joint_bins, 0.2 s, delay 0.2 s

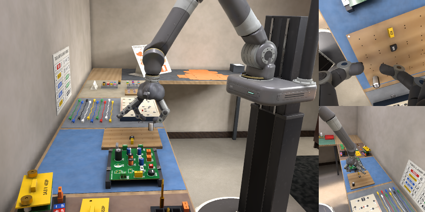R joints 6 32 -7 118 -3 33 16, 530 -108 85, 3 -3 -100, 74 -67 4, 30, tips 0 -28 158, 30 125 157, 0 26 160, -30 125 157. Torso joints 801. Base. Camera 1043 994 518, -43 -85 -29, -90 44 3

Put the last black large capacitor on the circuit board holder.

143 132 127 130 133 123 120 51 128 128 128 128 128 128 128 128 128 128 128 128 128 128 128 128
